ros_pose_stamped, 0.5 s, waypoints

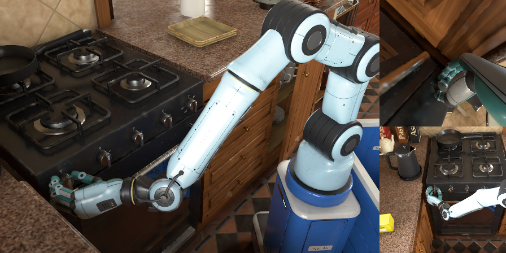R 967 155 831, 71 -71 0, 69 69 -22, 27, tips 18 34 147, 26 79 149, 4 79 148, -15 75 145, -33 78 130. Camera 712 796 1469, -5 -80 -60, -100 6 1
pose: {position: {x: 0.9673, y: 0.1548, z: 0.8313}, orientation: {x: 0.196, y: 0.679, z: -0.341, w: 0.620}}
gripper: {position: 0.0273}
thumb: {thumb_x: 0.0178, thumb_y: 0.0337, thumb_z: 0.1472}
index: {index_x: 0.0259, index_y: 0.0788, index_z: 0.1487}
middle: {middle_x: 0.0042, middle_y: 0.0788, middle_z: 0.1481}
ring: {ring_x: -0.0147, ring_y: 0.0749, ring_z: 0.1448}
little: {little_x: -0.0331, little_y: 0.0779, little_z: 0.1298}

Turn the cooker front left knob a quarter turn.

pose: {position: {x: 0.9697, y: 0.1573, z: 0.8318}, orientation: {x: 0.388, y: 0.589, z: -0.144, w: 0.694}}
gripper: {position: 0.0123}
thumb: {thumb_x: 0.0212, thumb_y: 0.0672, thumb_z: 0.1342}
index: {index_x: 0.0247, index_y: 0.0591, index_z: 0.1425}
middle: {middle_x: 0.0047, middle_y: 0.0701, middle_z: 0.1451}
ring: {ring_x: -0.0148, ring_y: 0.0741, ring_z: 0.1448}
little: {little_x: -0.0330, little_y: 0.0773, little_z: 0.1298}
